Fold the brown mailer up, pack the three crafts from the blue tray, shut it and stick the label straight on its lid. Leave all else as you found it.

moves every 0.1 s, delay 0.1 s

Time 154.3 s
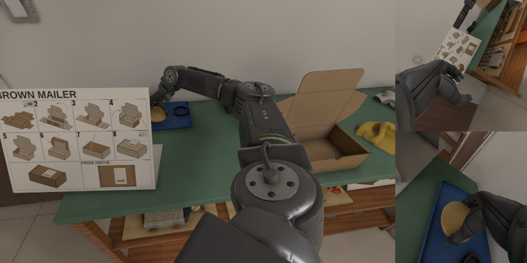C542 R454607404500600500403500525081t513492603i518588604m503590605r489586603l476584588e534561352 L384577231492594533461527412040t512487604i517434605m503434606r489434602l477432592e411553133 E443541

R501467499e499473500 L500469499e498474502
R501466499e499470500 L501467499e499471501
R501467499e499470500 L501468499e499469501
R501468499e498470500 L501469499e499470501
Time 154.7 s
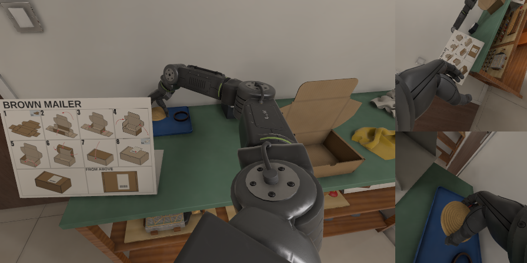C542 R454606404500600500403500525081t513492603i518588604m503590605r489586603l476584588e534561352 L383576231492594533461527412040t512487604i517434605m503434606r489434602l477432592e410554133 E443541

R501469500e498470500 L500469499e499469501
R500469500t499514502e498469500 L501470499e499469501
R500470499e498470500 L501470500e499470501
R500469499e499470500 L501470499e499470501
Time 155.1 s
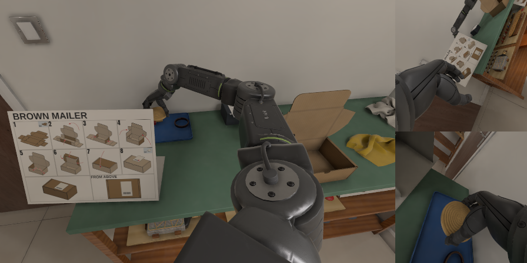C542 R455606404500600500403500525081t513492603i518588604m503590605r489586603l476584588e534561352 L383576231492594533461527412040t512487604i517434605m503434606r489434602l477432592e410554133 E443541

R501472499e499471500 L501472499e499471501
R501477499e499474500 L501478499e500473500
Re499483500 L501486499e501481500
hold
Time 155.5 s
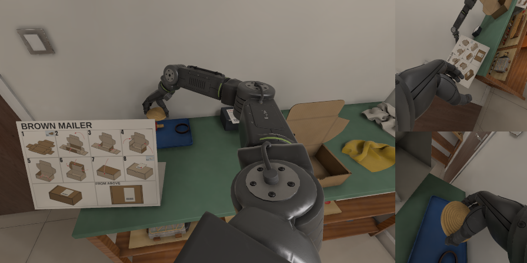C542 R455607404500600500403500525081t513492603i518588604m503590605r489586603l476584588e534561352 L384577231492594533461527412040t512487604i517434605m503434606r489434602l477432592e410553133 E443541

hold
hold
hold
R518502491
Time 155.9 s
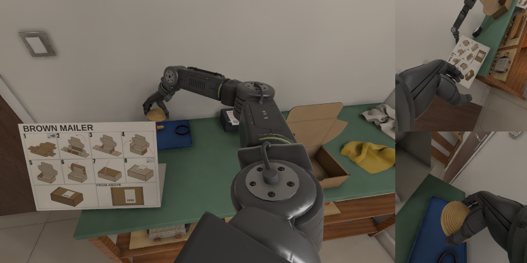C542 R454608404500600500403500525081t513492603i518588604m503590605r489586603l476584588e534560352 L384577231492594533461527412040t512487604i517434605m503434606r489434602l477432592e411552133 E443541

R537506483500501500500
R559510474500502500500
R572512468
R579513463499502500500 L501499499
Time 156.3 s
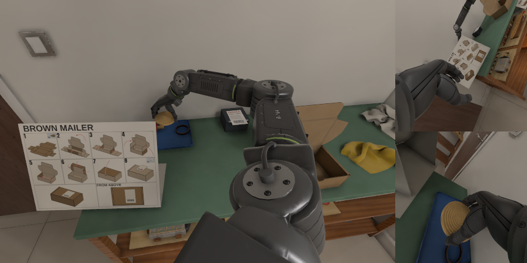C542 R466610399500600501404500526081t513492603i518588604m503590605r489586603l476584588e544558349 L384577231492594533461527412040t512487604i517434605m503434606r489434602l477432592e411552132 E443541

R581513459499502500500
R579511453499502500500
R576509447499502500500e556458453
R572506441499502500500
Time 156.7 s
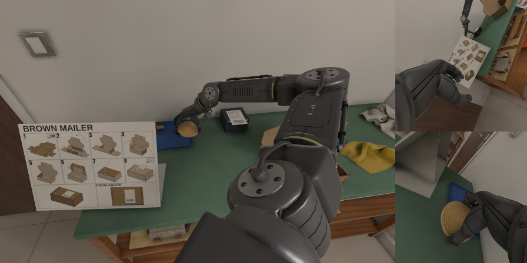C542 R491614386500600501404499528081t513492603i518588604m503590605r490586603l476584588e566546339 L383577231492594533461527412040t512487604i517434605m503434606r489434602l477432592e410552133 E443541

R570504436499502500500
R568503434498502500500
R568502434498502500500t499515502
R571502440498502500500
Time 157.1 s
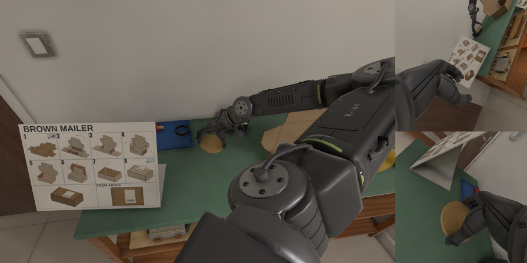C542 R513616367500600501405499530081t513492603i518588604m503590605r490586603l476584588e581535322 L383578231492594533461527412040t512487604i517434605m503434606r489434602l477432592e410552133 E443541

R575502448499502500500
R581503459499502500500
R585504469498502500500e518503432
R588504480498503500500e502480461
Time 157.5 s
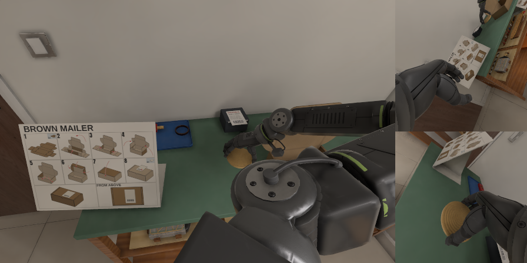C542 R537617351500600501406500533081t512492603i518588604m503590605r489586603l476584588e593534296 L383578231492594533461527412040t512487604i517434605m503434606r489434602l477432592e410552133 E443541

R589504491e493467486
R589503502500503500500e494478497
R587503510501503499500e500500500
R584505515501503499500e504516504
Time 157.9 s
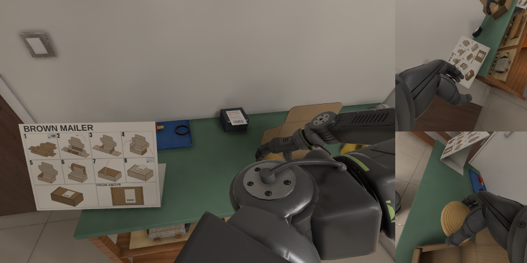C542 R565618348499600500407499536081t512492603i518588604m503590605r489586603l476584588e594528286 L383577231492594533461527412040t512487604i517434605m503434606r489434602l477432592e410552133 E443541

R579510517500503499500e507531507
R562525515e507541510
R542540510
R523552506e504551509
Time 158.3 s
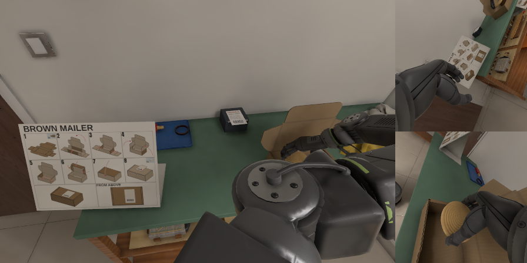C542 R588623353499600500408499538081t512492603i518588604m503590605r489586603l476584588e595536288 L383577231492594533461527412040t512487604i517434605m503434606r489434602l477432592e410552133 E443541

R510556503e502551508 Le500499500
R503550501
R500540500
R499530500
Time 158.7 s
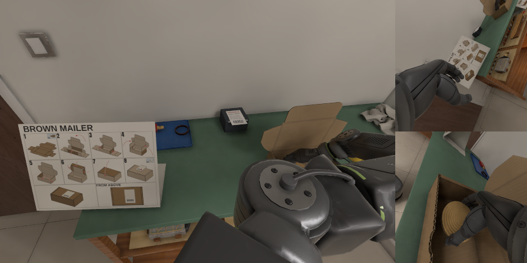C542 R592640354499600500408499538081t512492603i518588604m503590605r489586603l476584588e596552290 L383577231492594533461527412040t512487604i517434605m503434606r489434602l477432592e410552133 E443541

R499522500
R499514500
hold
Rt500516502
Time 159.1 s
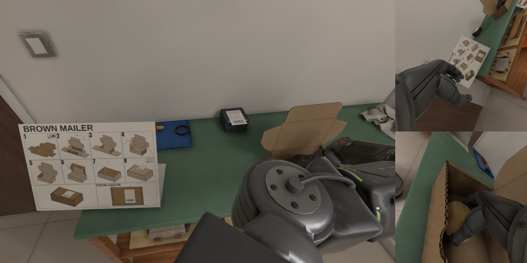C542 R592647354500600500408500538081t512492603i518588604m503590604r490586603l476584588e596559292 L383577231492594533461527412040t512487604i517434605m503434606r489434602l477432592e410552133 E443541

hold
hold
Rt500512502i499493502m500498500
R500500500t500504501i500498501m500499500r500499500
Rt500499500i500501500m500501500r500501500
